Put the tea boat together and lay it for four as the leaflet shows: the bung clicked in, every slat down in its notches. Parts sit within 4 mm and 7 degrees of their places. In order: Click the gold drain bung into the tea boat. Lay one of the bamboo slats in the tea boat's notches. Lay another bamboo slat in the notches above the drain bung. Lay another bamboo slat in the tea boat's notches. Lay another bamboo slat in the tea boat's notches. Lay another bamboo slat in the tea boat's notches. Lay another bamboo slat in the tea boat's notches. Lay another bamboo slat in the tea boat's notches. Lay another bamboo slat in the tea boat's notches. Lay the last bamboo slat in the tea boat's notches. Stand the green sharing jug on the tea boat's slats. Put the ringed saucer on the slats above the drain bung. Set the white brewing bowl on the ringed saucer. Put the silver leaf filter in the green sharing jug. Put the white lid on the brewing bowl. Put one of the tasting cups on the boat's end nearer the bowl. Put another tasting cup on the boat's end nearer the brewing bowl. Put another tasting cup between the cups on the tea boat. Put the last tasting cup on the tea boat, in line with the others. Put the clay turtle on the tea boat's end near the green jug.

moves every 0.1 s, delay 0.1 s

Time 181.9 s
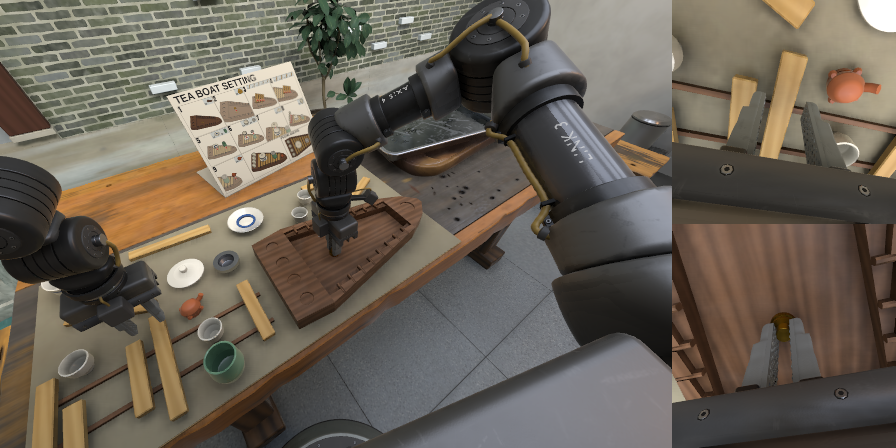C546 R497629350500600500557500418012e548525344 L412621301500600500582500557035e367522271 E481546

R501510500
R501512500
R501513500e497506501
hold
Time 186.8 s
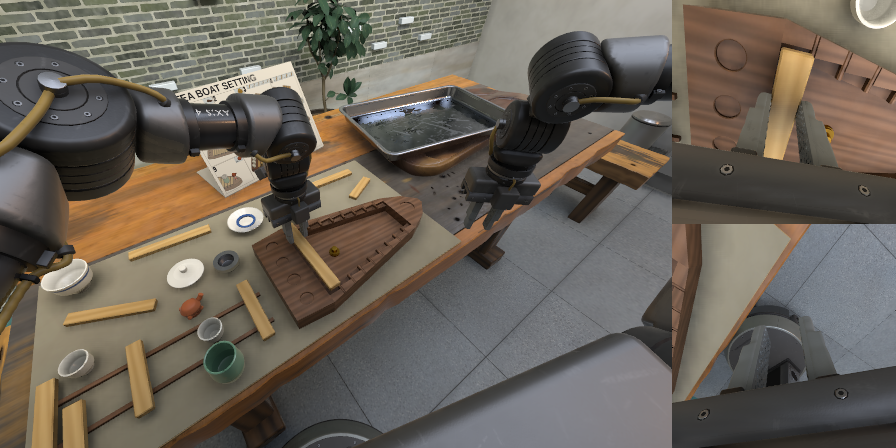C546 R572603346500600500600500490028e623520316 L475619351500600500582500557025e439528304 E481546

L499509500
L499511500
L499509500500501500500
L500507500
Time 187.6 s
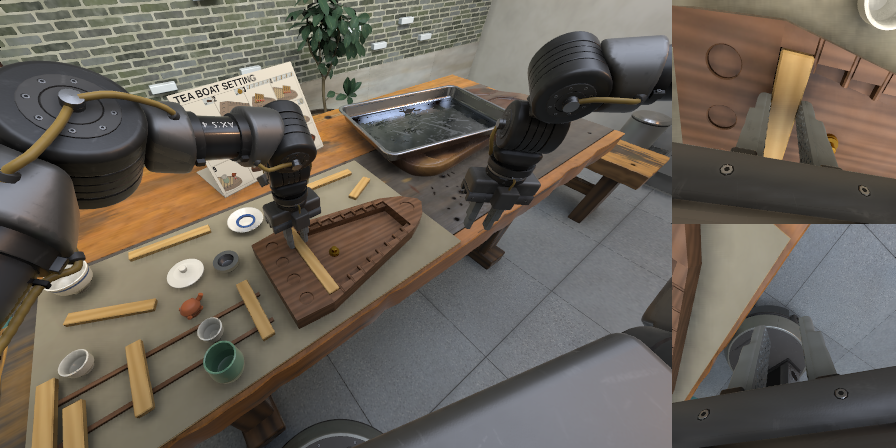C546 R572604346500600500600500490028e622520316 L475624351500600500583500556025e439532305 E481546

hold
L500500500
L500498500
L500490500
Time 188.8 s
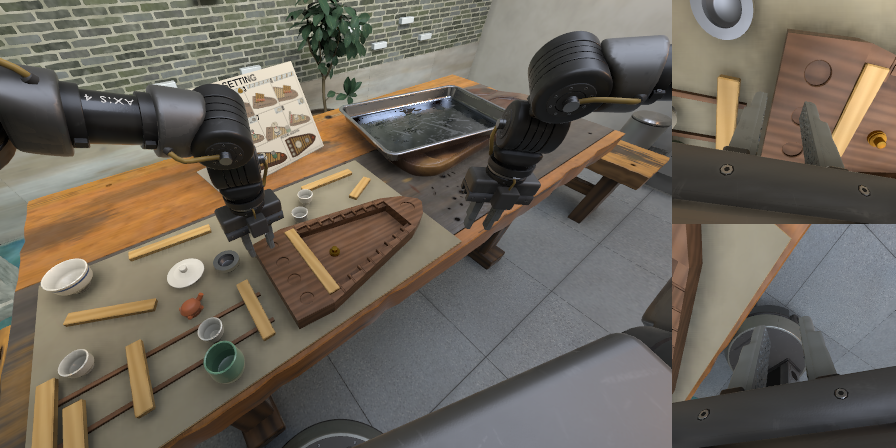C546 R572603346500600500600500490028e623520316 L456615337500600500583500557032e413520299 E482546

L452494467
L451494467e452489472
L452493467e455489469
L452493467e455490466
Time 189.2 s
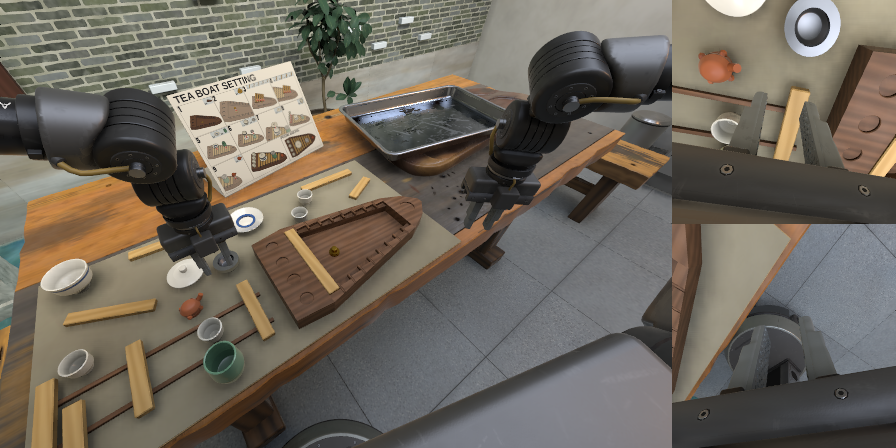C546 R572603346500600500600500490028e623520316 L439613326500600500583500556032e393517289 E481546

L452493466e456494464
L452494467500501500500e458495461
L452494467
L453494467
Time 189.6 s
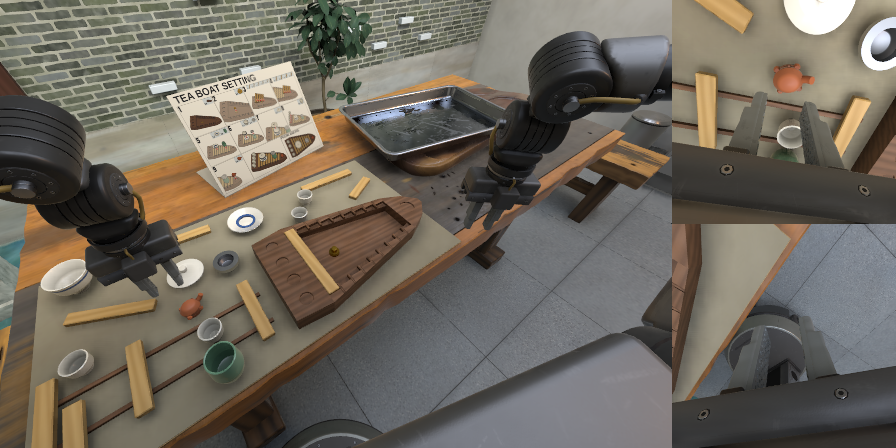C546 R572604346500600500600500490028e622520316 L420610313500600500583500556032e375514275 E481546

L453493467
L453494467
L452493468e470502450
L452494467e473503449
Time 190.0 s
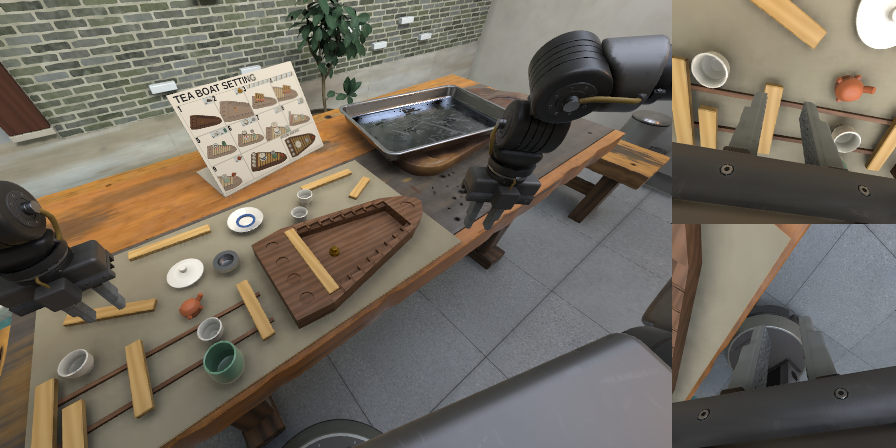C546 R572603346500600500600500490028e622520316 L399607299500600501584499555032e360514257 E481546

L453493468e476506449
L453494467499501501500e478510448
L455494468e482512450
L461495473e486512458
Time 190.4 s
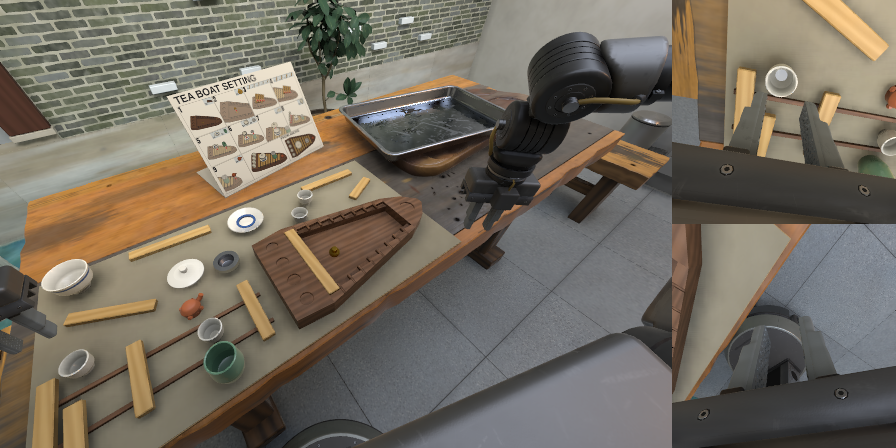C546 R572604346500600500600500490028e623520316 L381605286500600500584499555032e350517236 E481546

L470495479500500500500e491510468
L483497489
L493499496
hold
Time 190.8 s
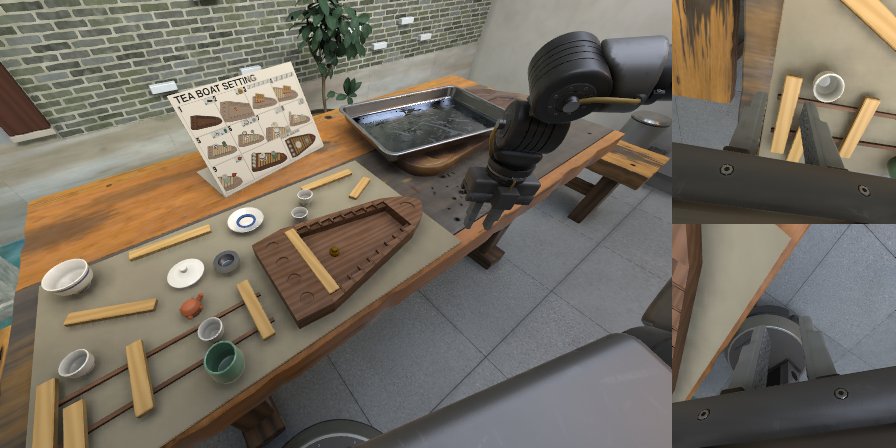C546 R572603346500600500600500490028e623520316 L369603277501600501584499554032e346521222 E481546

hold
hold
R500498500 L500498500
R500493500e501494500 L500493500e500493501
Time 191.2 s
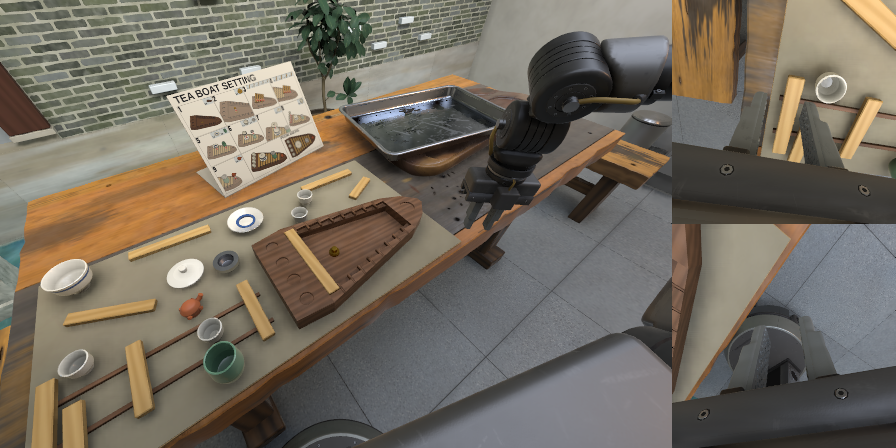C546 R572604346500600500600500490028e622520316 L368603277500600500584500554032e346521222 E481546

R500485500e500486500 L500485500e500485501
R500477500e500478500 L501477500e500478501
R501472499e500475499 L501472499e501474500
R500470499e500474498 L500470499e501473500
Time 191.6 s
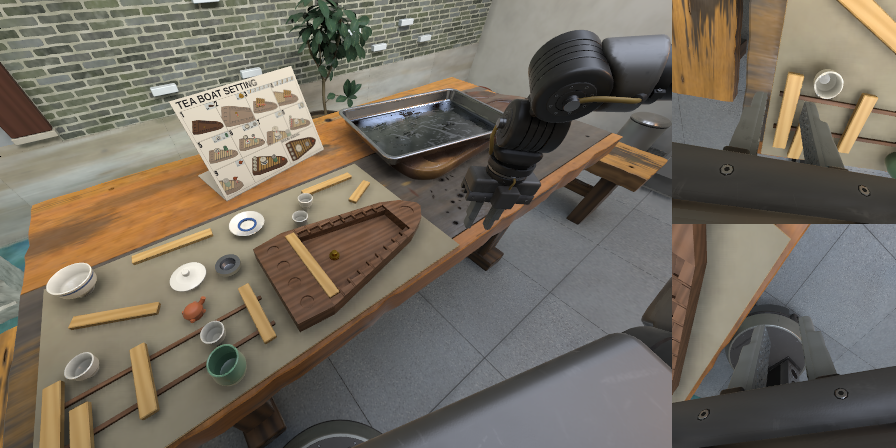C546 R572603346500600500600500490028e623520316 L368603277500600500584500554032e346521222 E481546

R500474500e500475499 L499474499e501475500
R500477500e500477500 L500478500e500478501
R500478500e500477500 L500478500e500478501
R500477500e500477500 L500477500e500477501
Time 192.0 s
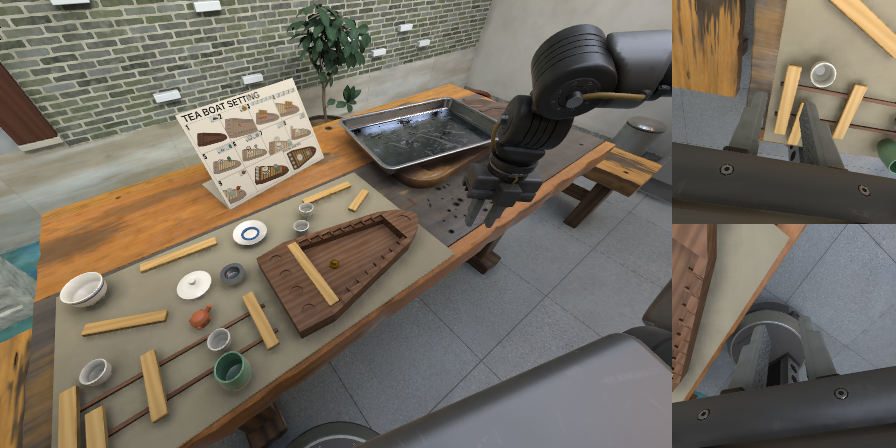C546 R572602346500600500600500490028e623518315 L368601277500600500584500554032e346519222 E481546

R500477500e500477500 L500476500e500476501
R500477500e500477500 L500477500e500477501
R500480500e500478500 L500480500e500478501
R500485500e500481501 L500486500e499481502
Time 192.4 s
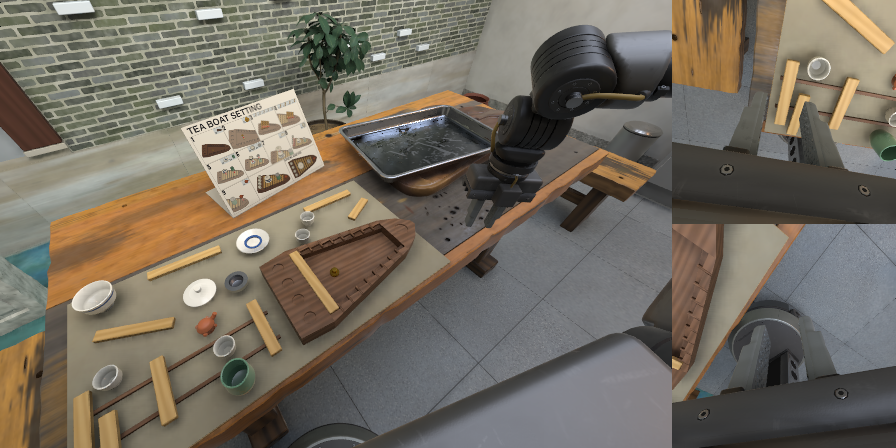C546 R572602346500600500600500490028e623520315 L368601277500600500584500554032e346520222 E481546

L500493500
hold
hold
hold
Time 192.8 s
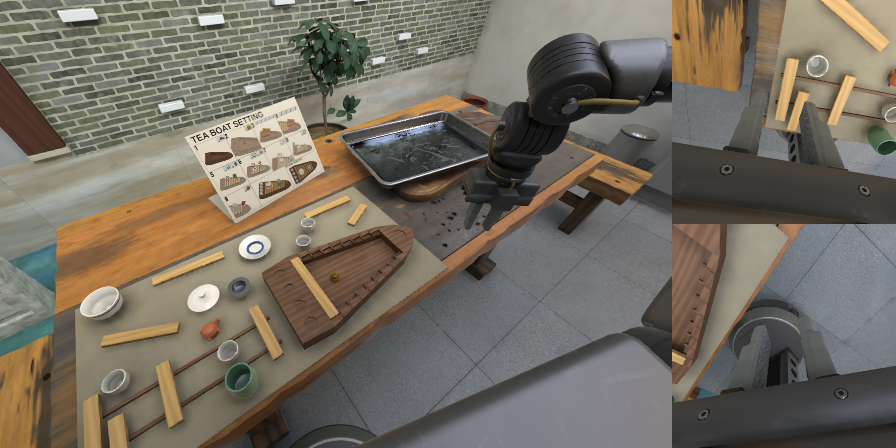C546 R572604346500600500600500490028e623521316 L368604277500600500584500554032e346521222 E481546

hold
hold
R500499500 B500500503
B500500512
B500500525
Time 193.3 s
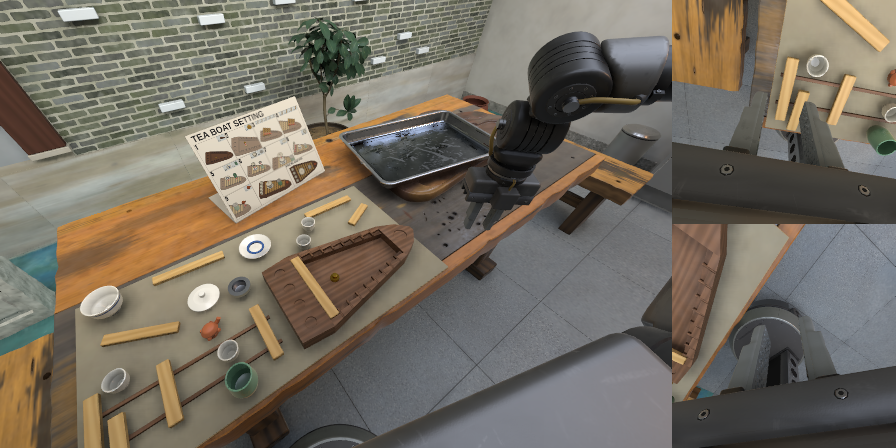C546 R572604346500600500600500490028e623520315 L368603277500600500584500554032e346521222 E481546

R499499500500499500500 L499500498 B500500538
R498499500 B500500549
B500500558
R499500500 L499500499 B500500567
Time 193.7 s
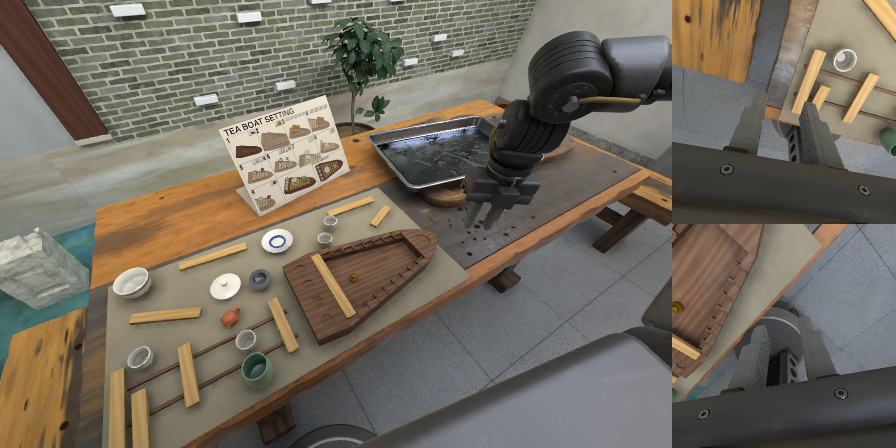C546 R572603346500600500600500491028e625520313 L368603277500600500584500554032e346521225 E481546

R499500500 B500500575
B500500579
B500500580
B500500580
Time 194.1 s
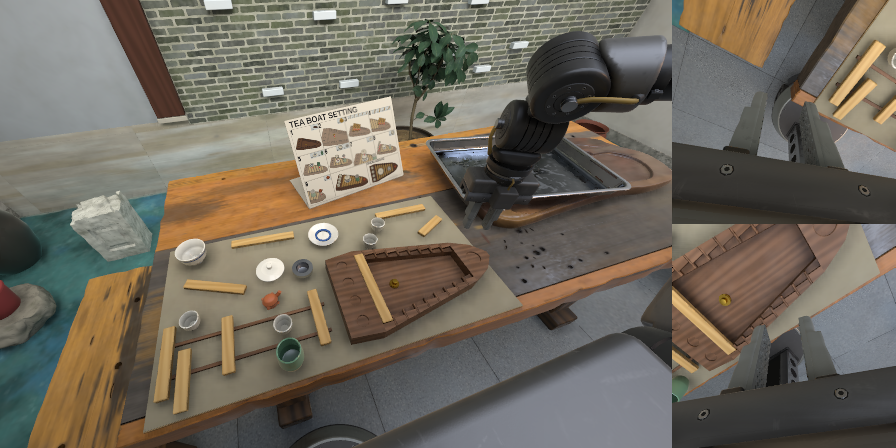C546 R571604346500600500600500491028e625520312 L368603277500600500584500554032e346521226 E481546

L500499499 B500500578
B500500573
B500500567
B500500558
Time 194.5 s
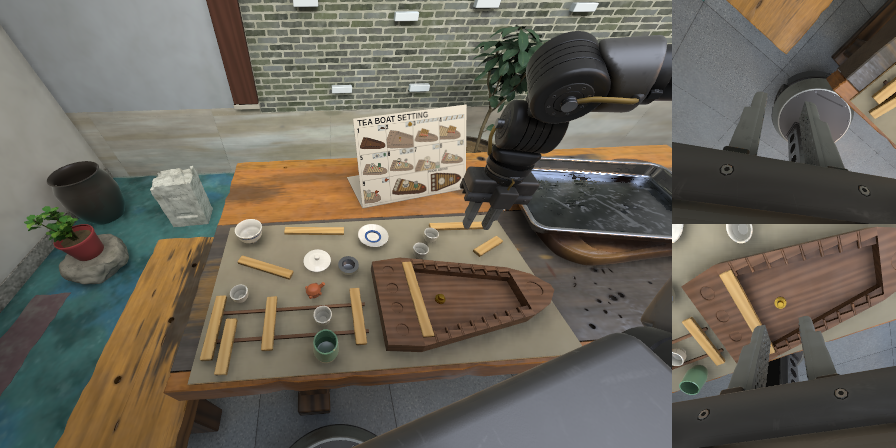C546 R571604346500600500600500491028e622520316 L368603276500600500584500554032e346521221 E482546

R501500500 L501500501 B500500548
B500500537
R502500500 B500500524
L501499501
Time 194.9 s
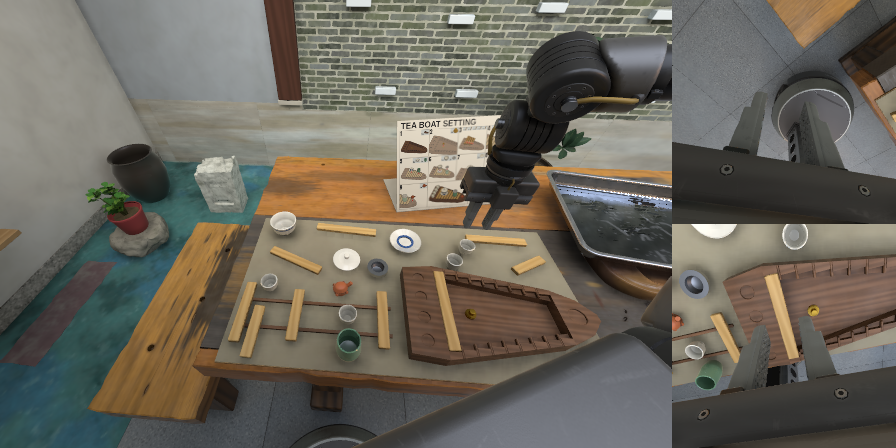C546 R572603346500600500600500491028e623520316 L368603277500600500584500554032e346521222 E482546

R502500499 L501499501
hold
hold
L500500500
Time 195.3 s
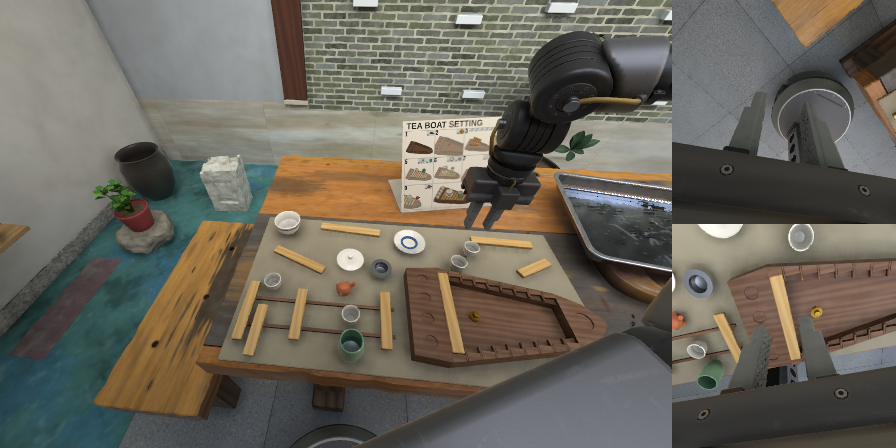C546 R572604346500600500600500491028e622520316 L368603277500600500584500554032e346521222 E481546

hold
hold
hold
R507504504500504500510
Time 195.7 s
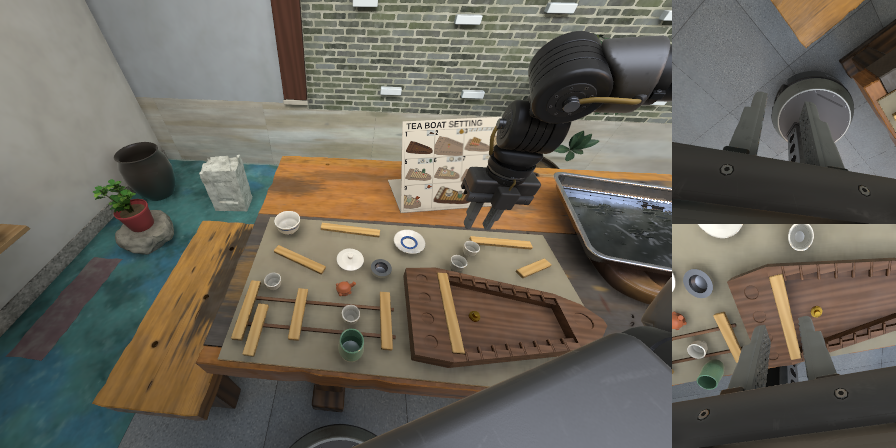C546 R572603346500600500600500491028e623520316 L368603277500600500584500554032e346521222 E482546

R514508508500509500500
R521513512500515500500
R526516514500518500500
R528518515500519500500
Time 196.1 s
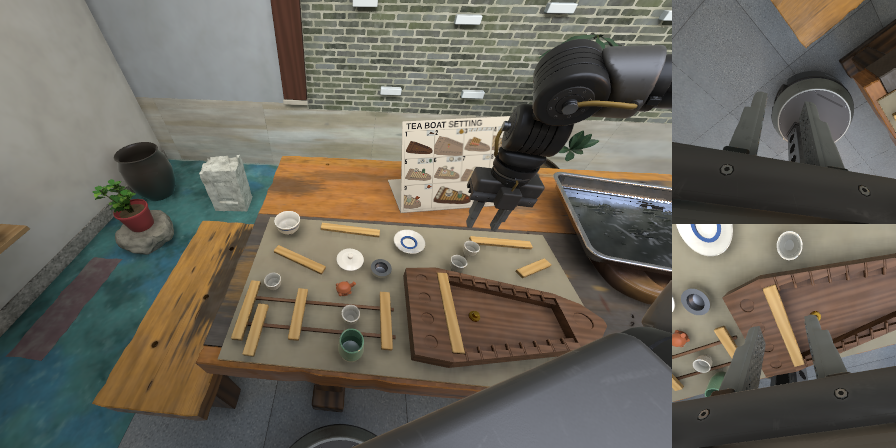C546 R578607349500600500597500477038e625523315 L368603277500600500584500554032e346521222 E482546

R529518515500520500500
R528518515501520500500
R528518515501520499500e506511497
R528518515500519499500e505510498
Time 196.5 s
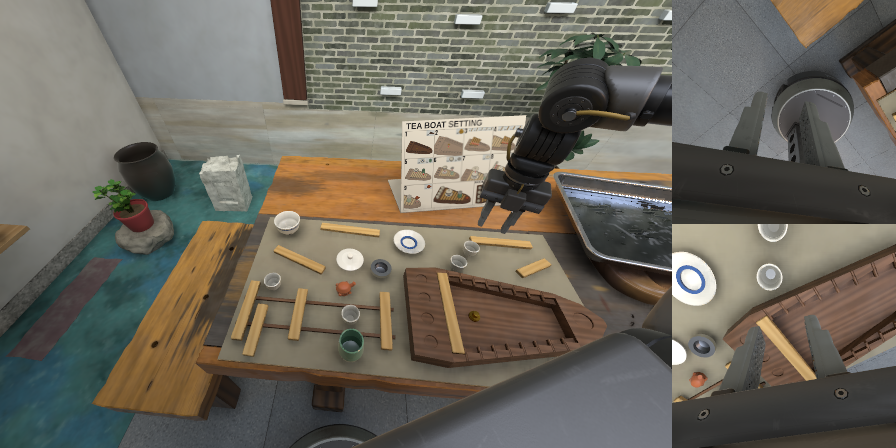C546 R589614355499600500588500452038e629530313 L368603277500600500584500554032e346521222 E481546

R528517516500519500500e503508499
R528518516500519500500e504512499
R528518516501520500500e504516500
R528517515501520500500
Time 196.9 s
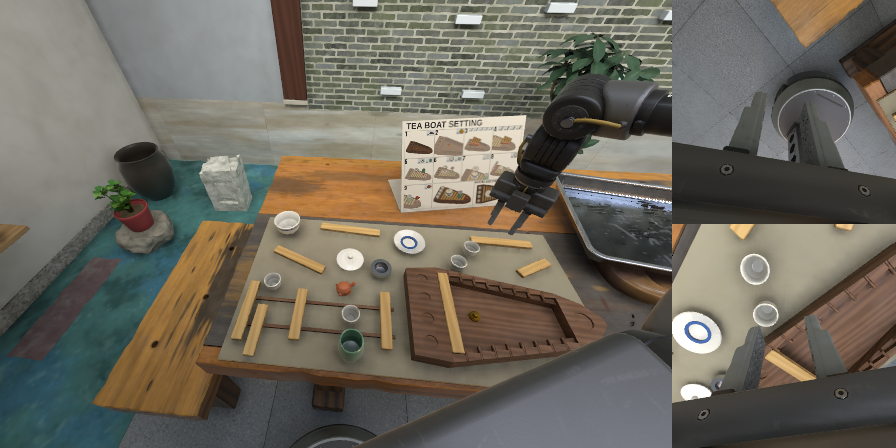C546 R600621361500600499572500431038e630534313 L368603277500600500584500554032e346521222 E482546

R529517515501520499500
R529518515500519499500e500513503
R528518515500519500500
R528518515500520500500
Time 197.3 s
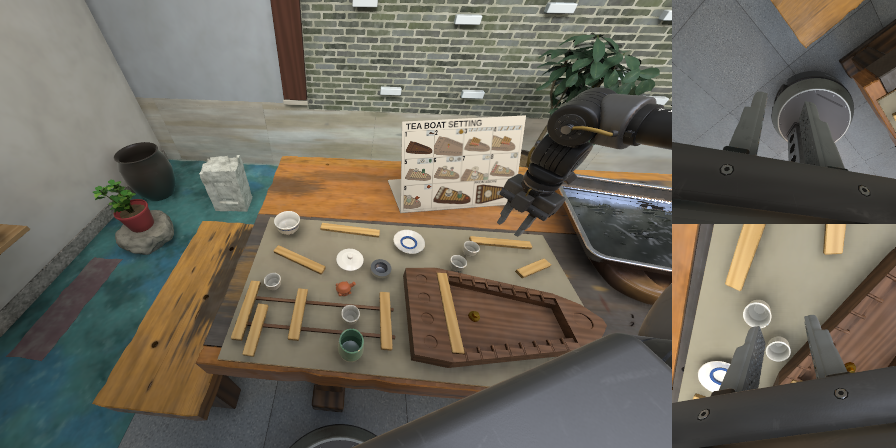C546 R611628367500600500551500414038e631539314 L368603277500600500584500554032e346521222 E481546

R528517516501520500500
R528518515501519499500e494513509
R528518515501519499500
R528518515500520500500
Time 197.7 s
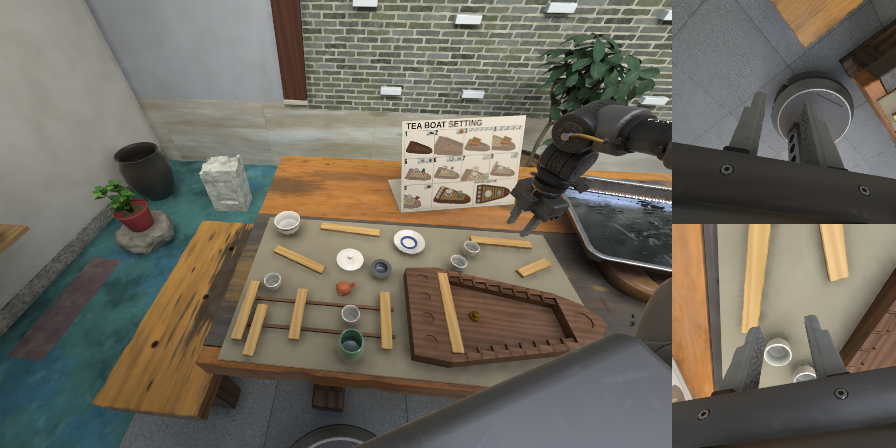C546 R622635373500600500527500404038e629544316 L368603277500600500584500554032e346521222 E481546

R528517516500520500500e488516515
R528520515500519500500
R526523515501518499500
R521525512501514499500
